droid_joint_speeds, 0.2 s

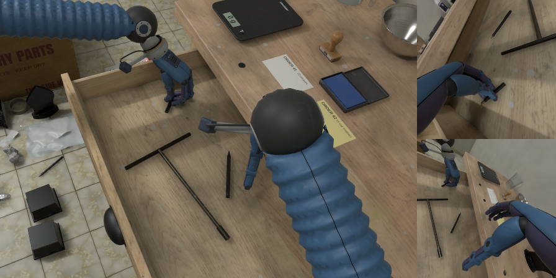R joints 44 74 -14 130 68 -89 41, 582 -441 275, 0 0 -100, 100 0 0, 116, tips 15 -27 139, 23 111 142, 6 111 142, -11 111 137. L joints 94 8 -100 63 115 -51 -44, 848 -176 17, -1 4 -100, -3 100 4, 7, tips 15 -32 144, 23 -53 142, 6 -54 142, -11 -50 137. Torso joints 235. Camera 168 -420 852, 57 10 -81, 31 -95 10

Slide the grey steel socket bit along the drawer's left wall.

[0.00, 0.00, 0.00, 0.00, 0.00, 0.00, 0.00, 0.00, 0.000, 0.000, 0.000, 0.000, 0.000, 0.000, 0.000, 0.000, 0.000, 0.000, 0.000, 0.000, 0.09, 0.02, -0.17, 0.08, -0.26, 0.38, 0.83, 1.00, 0.000, 0.000, 0.000, 0.002, 0.005, -0.002, 0.000, 0.000, 0.000, 0.005, -0.006, 0.001, 0.000]
